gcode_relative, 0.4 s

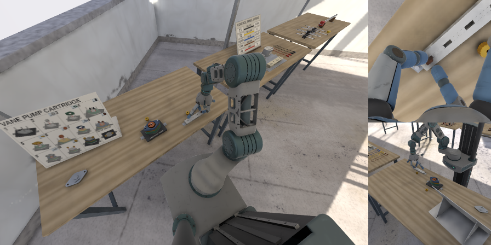R 471 -217 40, -1 4 -100, 97 25 0, 15, tips 0 -17 157, 124 0 138, 0 17 158, -124 0 138. Base. Camera 5 133 718, 51 -23 -83, -41 -91 0

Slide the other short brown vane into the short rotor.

G91 G1 X0.3 Y0.0 Z-7.2
